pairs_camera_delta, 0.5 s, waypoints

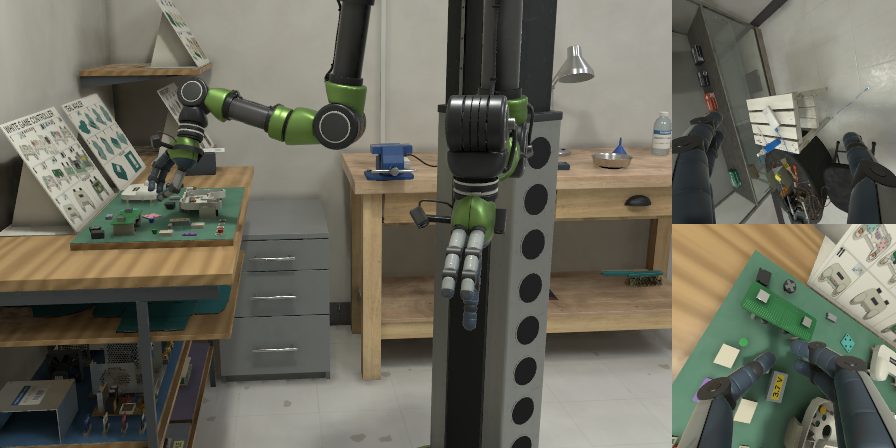R -412 -78 1720, -56 77 32, -48 -61 63, 16, tips 0 -17 146, 12 16 147, -12 16 147. L 164 103 944, -17 93 -34, 26 37 89, 126, tips 0 75 145, 12 -74 147, -12 -74 147. Base. Camera 474, -1 -97 -26

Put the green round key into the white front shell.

R: position x=-14 y=+63 z=-30 rotation rx=-15.9 ry=+36.5 rz=-21.7 grip=+1 thumb thumb_x=+0 thumb_y=+0 thumb_z=+0 index index_x=+0 index_y=-1 index_z=-1 middle middle_x=+0 middle_y=+0 middle_z=+0 | L: position x=+0 y=+0 z=+0 | base forward=+0 left=+0 turn_left=+0.0
